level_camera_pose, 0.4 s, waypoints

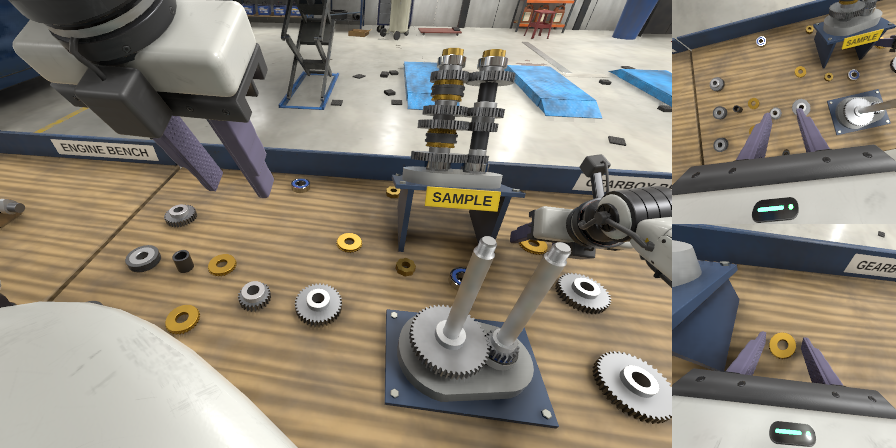R 395 435 468, 14 75 64, 98 0 -21, 66. L -101 178 281, 10 89 44, 98 0 -22, 47. Base. Head 40 40. Camera 453, 0 65 76, 100 0 0
R599609367514575564598500479066 L475544320510589544598500478047 B500500500 E500500

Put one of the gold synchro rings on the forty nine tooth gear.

R599609367514575564598500479039
